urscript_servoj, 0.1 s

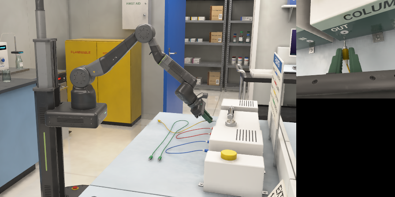R joints 3 62 67 55 16 145, 782 -23 60, 67 19 -72, -15 -92 -37, 12. Torso joints 481. Base. Camera 637 -1873 598, -10 97 -22, 99 11 1
servoj([0.0477, 1.0826, 1.1607, 0.9552, 0.2710, 2.5351])
rq_move(226)
set_torso([0.481])
set_base([0.000, 0.000, 0.0000])

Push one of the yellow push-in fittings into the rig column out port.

servoj([0.0453, 1.0896, 1.1517, 0.9484, 0.2578, 2.5491])
rq_move(254)
